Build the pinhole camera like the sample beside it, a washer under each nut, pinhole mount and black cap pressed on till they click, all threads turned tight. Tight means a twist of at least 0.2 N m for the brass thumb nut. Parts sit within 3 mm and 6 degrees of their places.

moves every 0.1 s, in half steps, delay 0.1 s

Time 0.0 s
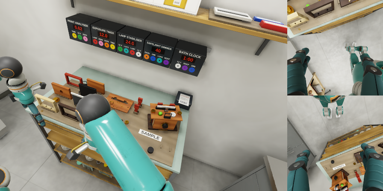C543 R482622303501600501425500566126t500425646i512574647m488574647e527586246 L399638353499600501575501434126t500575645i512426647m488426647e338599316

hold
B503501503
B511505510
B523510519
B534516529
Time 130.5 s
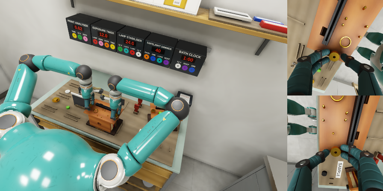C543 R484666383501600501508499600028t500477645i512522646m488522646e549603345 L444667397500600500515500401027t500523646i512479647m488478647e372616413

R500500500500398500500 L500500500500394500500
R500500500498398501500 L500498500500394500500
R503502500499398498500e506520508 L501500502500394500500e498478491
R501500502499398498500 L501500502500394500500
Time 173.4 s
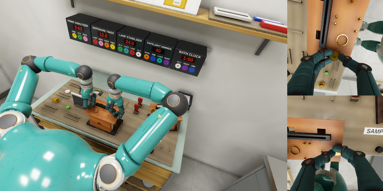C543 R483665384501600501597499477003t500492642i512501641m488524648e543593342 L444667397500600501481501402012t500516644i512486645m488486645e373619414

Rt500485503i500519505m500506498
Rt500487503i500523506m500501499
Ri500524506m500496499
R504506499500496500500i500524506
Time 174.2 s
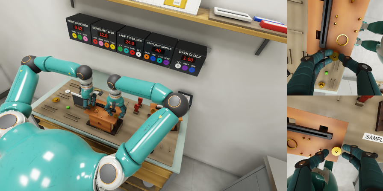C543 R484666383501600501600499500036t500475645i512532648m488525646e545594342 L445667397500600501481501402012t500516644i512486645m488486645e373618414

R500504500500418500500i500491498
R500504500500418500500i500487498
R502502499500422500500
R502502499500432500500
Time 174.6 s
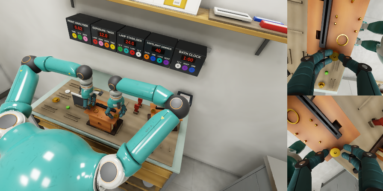C543 R484667383501600501583499556034t500475645i512528647m488524646e547598343 L445667397500600501481501402012t500516644i512487645m488486645e373618414

R502502499500458500500
hold
Ri500499500
hold
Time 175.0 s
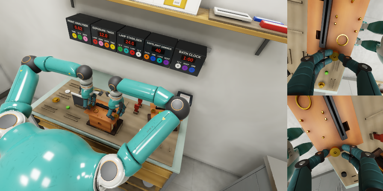C543 R484667383501600501566499575032t500475645i512525647m488524646e548601344 L445667397500600501481501402012t500516644i512486645m488486645e373618414

R500500500500500500500t500504500i500496500m500496500
Rt500511500i500488500m500489500
Rt500509497i500493498m500493498
Rt500502500i500497500m500498500
R500500500t500498500i500499500m500496500
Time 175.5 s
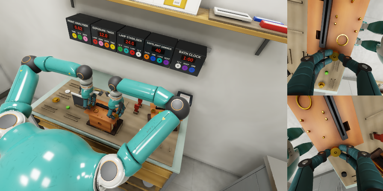C543 R484667383501600501566499575019t500481645i512517646m488517646e548601344 L445667397500600501481501402012t500516644i512486645m488486645e373618414

R500500500t500515495i500488496m500490497
Rt500529485i500477490m500478491
Rt500538477i500471485m500473486
Rt500536478
Ri500471485m500473486
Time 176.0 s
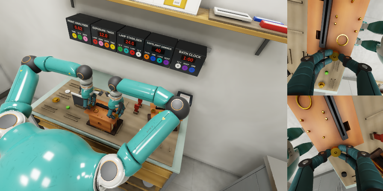C543 R484667383501600501566499575014t500484644i512516646m488514646e548601344 L445667397500600501481501402012t500516644i512486645m488486645e373618414

R500500500500506500500t500534479e498492497
R498500501500532500500e494486495
R498500501500554500500
R498500501500542500500
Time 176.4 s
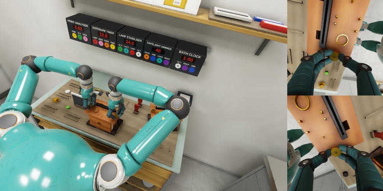C543 R484668383501600501572498569014t500484644i512516646m488514645e547599344 L445667397500600501481501402012t500516644i512486645m488486645e373618414

R500498503500518500500m500476488
hold
R500500500
R500500500501506502500
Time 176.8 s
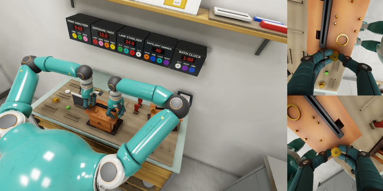C543 R484667383501600501584498555013t500484644i512515646m488513645e547598344 L445667397500600501481501402012t500516644i512486646m488486645e373619414

R500500500501532502500
R500500500500554500500
R500498500500542500500
R502498499i500475487m500473486
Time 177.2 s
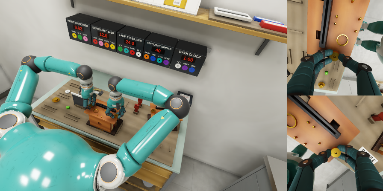C543 R484668383501600501593499536012t500484644i512513645m488514645e546598343 L445667397500600501481501402012t500516644i512486645m488486645e373619414

R503498498498504501500
hold
hold
R502500499500532500500e494488495
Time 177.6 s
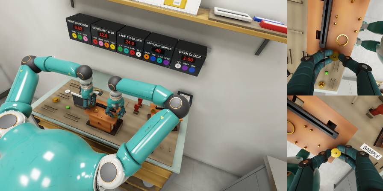C543 R484668383501600501595499530012t500484644i512512645m488514646e546597343 L445667397500600501481501402012t500516644i512486645m488486645e373618414

R502500499500558500500
R502498499500546500500
hold
hold
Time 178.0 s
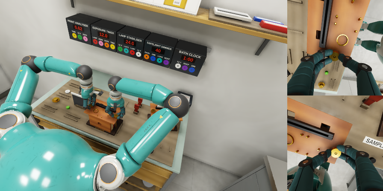C543 R484668383501600501600499504012t500484644i512512645m488515646e545595342 L445667397500600501481501402012t500516644i512486645m488486645e373618414

hold
R502500499500530500500
R502500499500552500500
R502500499500542500500i500477488m500471484
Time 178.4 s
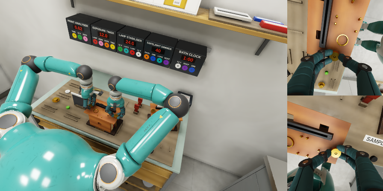C543 R484668383501600501600499496012t500484644i512512645m488515646e545595342 L445667397500600501481501402012t500516644i512486645m488486645e373618414

hold
hold
hold
L502498499500528500500e500500500
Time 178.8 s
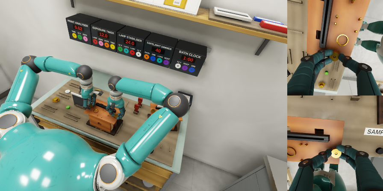C543 R484668384501600501598500478012t500484644i512511645m488516646e545594342 L445667397500600501481501402012t500516644i512487645m488486645e373618414

L500498500500550500500
L500498500500538500500i500528485
Ri500479489m500469484
hold
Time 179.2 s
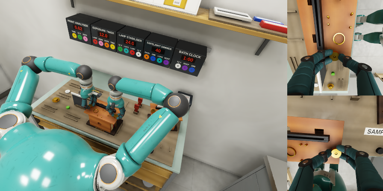C543 R484668384501600501598500478012t500484644i512511645m488516646e545594342 L444667397500600501460501408012t500516644i512486645m488486645e373619414

hold
Rt500518491i500489495m500483493 Lt500482492i500515494m500514495
Rt500501500i500499500m500499500 Lt500501500i500501500m500501500
Rt500499500i500501500m500501500 Lt500501500i500499500m500499500
Rt500498500i500503500m500502500 Lt500502500i500497500m500497500
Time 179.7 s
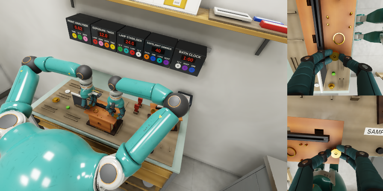C543 R484668384501600501597500478015t500482645i512511645m488517646e545594342 L444667397500600501459501409015t500518645i512485646m488485646e373619414

Rt500497500i500504500m500503500 Lt500502500i500497500m500496500
Rt500495500i500510500m500505500 Li500497500
Rt500494500i500512501m500505500 L502500499498502501500t500502499m500498499
Rt500495500i500511501 Lt500500499
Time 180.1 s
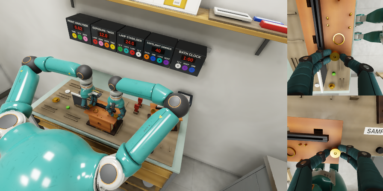C543 R484668383501600501597500477024t500478645i512518645m488521646e545594342 L445667397500600501458501409022t500520645i512482646m488481646e373619414

Rt500498501i500505501
Ri500501501
R500482500500498500500 L495486504t500500501i500498500m500499501
R498454501500496500500i500499500e493480488 L489460506500496500500t500502501i500497500m500498501
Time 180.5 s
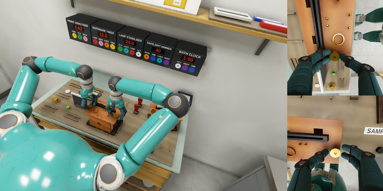C543 R484667383501600501597500477032t500475646i512525647m488523646e545594342 L445666397500600500458500409023t500521644i512481646m488481645e374619415

R490442507502478499500 L466450518502490499500m500498501
R478452514502450499500 L433462535500482500500t500502501
R467472519499430498500 L409476548500476500500i500499500m500498500
R462488523499422498500 L403480554500472500500i500499500e404498464
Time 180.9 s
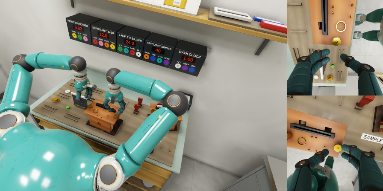C543 R481657385501600502600499502032t500475646i512524647m488524646e543591341 L435658402500600500467500406027t500523645i512479646m488479646e365616412

R462500523500420500500 L403482554500472500500t500501500
R464504522500418500500e475514536 L405480550500472500500
R464502522500418500500e473512535 L405480550500474500500
R462502523500418500500e475518536 L404480552500474500500
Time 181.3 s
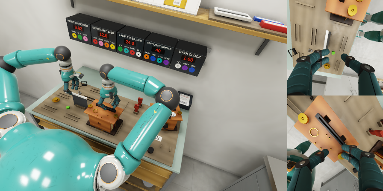C543 R473657390501600501581498558032t500475646i512524647m488524646e537594349 L414654413501600500487500401029t500524645i512478646m488477646e345617404

R464502525500418500500e475520536 L405480553500474503500
R465504523500418500500e473520535 L407482552500474503500
R464502522500418500500e472520533 L417484547501476502500
R462504523500418500500e469522533 L433488535501480502500
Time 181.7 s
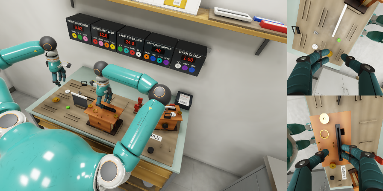C543 R465657395501600501533498594032t500475646i512524647m488524646e531598357 L393650424500600500506500400029t500524645i512478646m488477646e332618395

R464502522500418500500e468522531 L460490523500488500500
R464502522500418500500e470520527 L481496512
R465502523502418499500
R464504525500418500500
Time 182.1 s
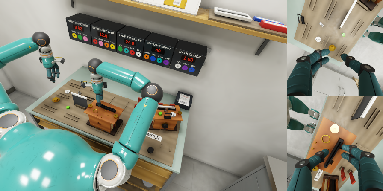C543 R457658400501600502473499596032t500475646i512524647m488524646e525603364 L386648429500600500514500401029t500524645i512478646m488477646e329618391

R462504523500418500500 L502500499
R464502522501418502500
R464502522501418502500e464516519
R462502523500418500500e460514517
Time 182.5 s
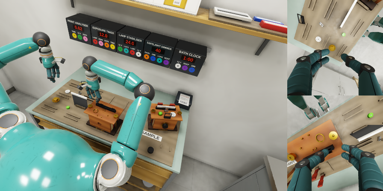C543 R449658405500600502423499564032t500475646i512524647m488524646e517608370 L386648428500600500514500401029t500524645i512478646m488477646e329618391

R462502523500416500500e460518517
R464504522500418500500e460522517
R465504523500418500500e456518515
R462502523500418500500e456514511
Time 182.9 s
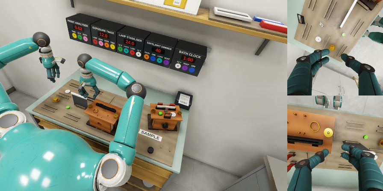C543 R441659410500600501400500508032t500475646i512524647m488524646e508612374 L386648428500600500514500401029t500524645i512478646m488477646e329618391

R462502523501418502500e451512511
R462504523500418500500e450518510
R465502523500416500500e448512507
R462502523498416501500
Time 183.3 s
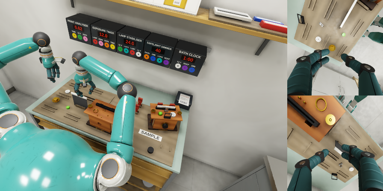C543 R433659415500600500414500450032t500475646i512524647m488524646e498616376 L386648428500600500514500401029t500524645i512478646m488477646e329618391

R464502522501418502500
R464504522501420502500
R470516517500436500500
R482538509500462500500
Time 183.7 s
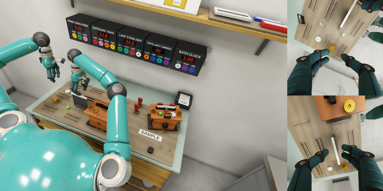C543 R425660419500600499456499410032t500475646i512524647m488524646e486618377 L386648428500600500514500401029t500524645i512478646m488477646e329619391

R494540505501482502500
R500522503
hold
hold
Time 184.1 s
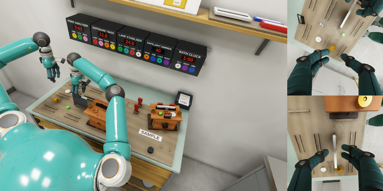C543 R424666420500600499468499405032t500475646i512524647m488524646e484623378 L386648428500600500514500401029t500524645i512478646m488477646e329619391

hold
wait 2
L500502500
hold
hold
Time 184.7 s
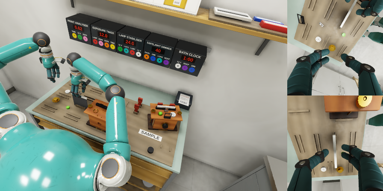C543 R424666420500600499468499405032t500475646i512524647m488524646e484622378 L386648428500600500514500401029t500524645i512478646m488477646e329619391

hold
Lt500502501i500497501m500498501
Lt500515504i500485504m500485504
Lt500531505i500470504m500470504
Lt500544500i500456500m500457500
Lt500539496i500465497m500462496
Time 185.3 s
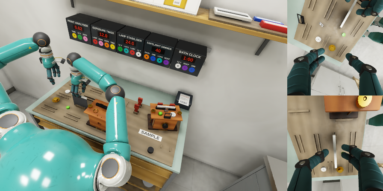C543 R424666420500600499468499405032t500475646i512524647m488524646e484622378 L386648428500600500514500401068t500544650i512458651m488458651e329619391

Li500475496m500475496
Li500488497
hold
Lt500501500
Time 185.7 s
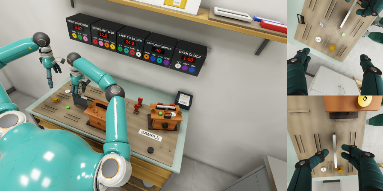C543 R424666420500600499468499405032t500475646i512524647m488524646e484622378 L386648428500600500514500401126t500575646i512427647m488426647e329619391

R500510500t500502500i500499500e500494500 Lt500492500i500508500m500508500
R498524501t500511497i500492498m500493499e502508503 Lt500488500i500512500m500512500
R498530501t500504500i500497500m500498501e504516505
R499530498t500510497i500493498m500493498 Lt500491499i500510499m500510499
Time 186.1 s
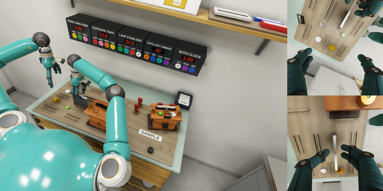C543 R424669420500600499468499405024t500480645i512521646m488521646e484623378 L386648428500600500514500401113t500566646i512436647m488435647e329618391

R502520499t500520492i500484495m500484495 Lt500493499i500510499m500510499
R500506500t500497501i500500501m500500501 Lt500494500i500511500m500511500
Rm500504502 Lt500494500i500512500m500512500
Rt500486504i500509503m500508503 Lt500493500i500512497m500512497
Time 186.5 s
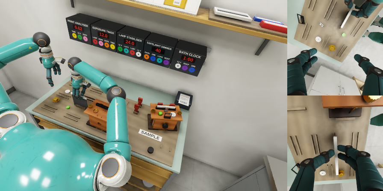C543 R424673420500600499468499405010t500488643i512514645m488514645e485625379 L386648428500600500514500401094t500558646i512448647m488447647e328618391

Rt500494502i500505501m500504501 Lt500492500i500512493m500512494
Ri500502500 Lt500492500i500513487m500513487
Lt500491499i500512487m500512487
Rt500501500 Lt500491495i500511490m500511490
